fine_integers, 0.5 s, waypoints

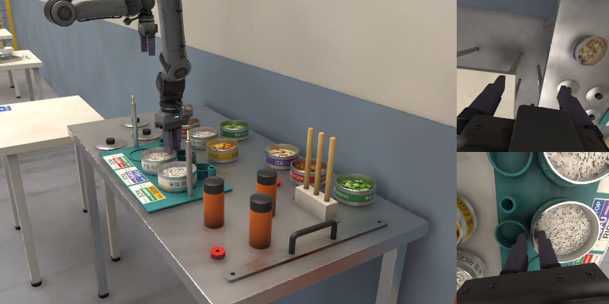R 103 -384 68, -1 -1 -100, -95 -31 1, 22. L 257 296 259, 0 0 -100, 0 -100 0, 94. Base. Camera -343 -1613 583, 43 82 -38, 89 -46 0
10348,-38437,6822,25370,-18330,-58,2171,25702,29615,25893,-31415,3,2,9400,0,0,0

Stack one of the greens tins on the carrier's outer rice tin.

14480,-35477,11260,23466,-20730,51,2171,25710,29590,25901,-31416,11,-2,9400,-4,-6,2
